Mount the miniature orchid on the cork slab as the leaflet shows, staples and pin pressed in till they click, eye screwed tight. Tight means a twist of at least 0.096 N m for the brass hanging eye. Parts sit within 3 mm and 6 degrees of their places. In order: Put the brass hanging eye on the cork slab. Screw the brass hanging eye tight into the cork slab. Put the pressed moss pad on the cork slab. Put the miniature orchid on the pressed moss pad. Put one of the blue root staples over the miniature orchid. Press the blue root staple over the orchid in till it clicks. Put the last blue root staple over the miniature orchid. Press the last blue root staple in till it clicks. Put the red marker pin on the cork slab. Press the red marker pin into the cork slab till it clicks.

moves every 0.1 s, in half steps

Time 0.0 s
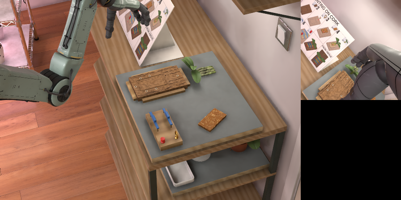C546 R465768600500600500579500562115t519487648i527625649m505626650r484626645e411774531

hold
Rm500498500
Ri497500500m500477498r500488501
Ri495500500m501448482r500451492
Ri493500499m502435455r502429465
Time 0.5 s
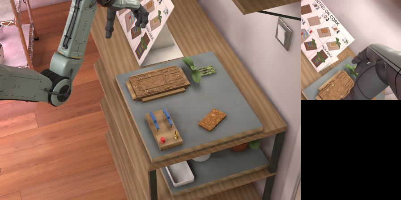C546 R465768600500600500579500562100t519487648i524625649m506588641r483594644e411774531

Rm502451449r503438437
Rm502478463r503470443
hold
Rm501498492r500500491
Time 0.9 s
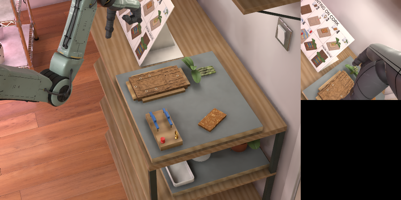C546 R465768600500600500579500562081t520487647i520621650m508553595r486548581e411774531

Ri499500500m500500494r500500498
R501508488501498498500t500503501i500497500
R504520469502496494500t500507501i500494500
R508538445503490488500t500510501i500491500
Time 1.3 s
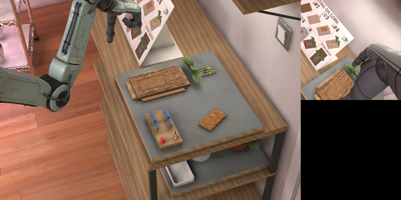C546 R466771596504600501577497564073t520492649i520615650m508553590r486548580e410777528

R510554423505484482500t500511501i500490500
R511560411505480477500t500511500i500490500
R511560411505478477500t500511500i500489500
R510562413504478476500t500510500i500489500
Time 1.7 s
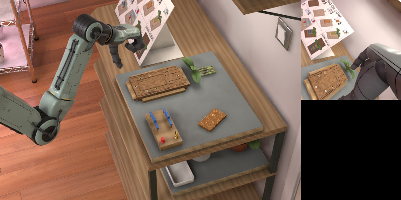C546 R470784577520598507564481575053t520506649i520602650m508553590r486548580e401792507

R511562414503480473500t500510500i500489500
R510562416502480475500t500510500i500489500
R509556422500484478500t500509500i500489500
R509548432500488481500t500509500i500495500
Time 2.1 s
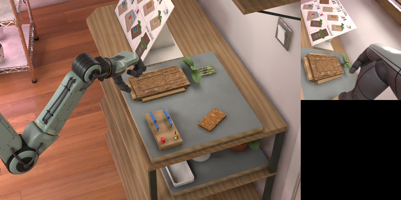C546 R473796559536592513548470582035t520517649i520589650m508553590r486548580e386801486

R508536452501492488500t500510500i500495500
R505526467499496494500t500500499i500499500
R503514485499498497500t500502499i500493499m500500499r500500499
Ri500498500m500499500r501500500
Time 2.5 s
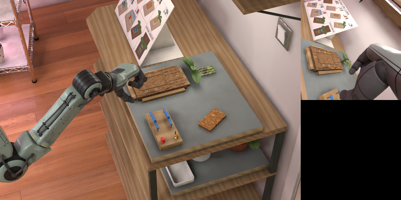C546 R474801553540590515544467584028t520521648i520585650m508553589r486548580e379802480

R500500500t500504500m500500501
Rt500504500m500500501
Rt500504501 B501500500
Rt500501500i500497499r499500500 B508500500
Rt500504500i500493499m500500498r499500498 B520500500
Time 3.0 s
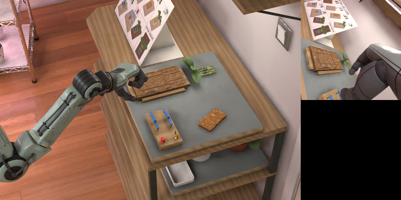C546 R475800554540590514544467584024t520526649i520585650m508552590r487548580e380802481

Rt499502500i499500500m500501500r499500500 B533500500
B543500500
Rm500500501r500500501 B548500500
Ri500501500 B547500500
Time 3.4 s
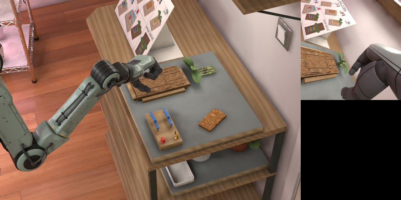C546 R489801565540591514544467584022t519528649i520585650m508553590r486548580e393802492

B541500500
B530500500
B516500500
hold
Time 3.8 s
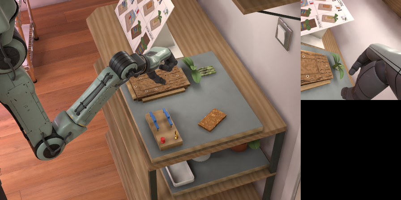C546 R500801574540591514544468584022t519528649i520584650m508552590r486548580e404802500

hold
hold
hold
hold
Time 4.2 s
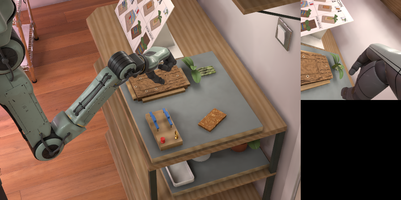C546 R499800573540591514544467584022t519528649i520584650m508552590r486548580e404802500

hold
hold
hold
R503506481498494496500
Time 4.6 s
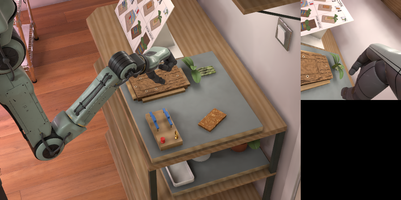C546 R499800573540591514544467584022t519528649i520584650m508552590r486548580e404802500

R508514459494486494500
R511520440489476491500
R514524425487466487500
R512528420484462485500
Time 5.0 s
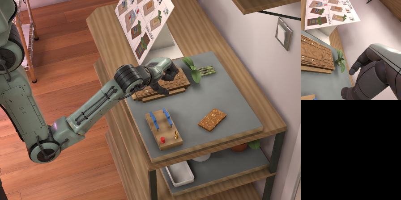C546 R502805561544588516526471592022t519528649i520584650m508552590r486548580e402803497

R512528420481460482500
R514530418477456480500
R515532412476454479500
R515534412474458481500
